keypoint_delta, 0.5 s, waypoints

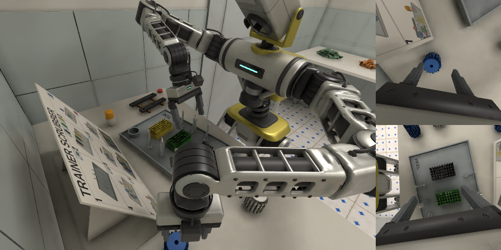R 36 372 515, 28 93 -24, -64 0 -77, 109. L 25 419 168, 0 100 1, 100 0 8, 68. Base. Camera 511, 4 61 79, 100 -7 0

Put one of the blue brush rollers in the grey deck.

R674520475432517559432517558 L484508493495500523505499477 B500500500
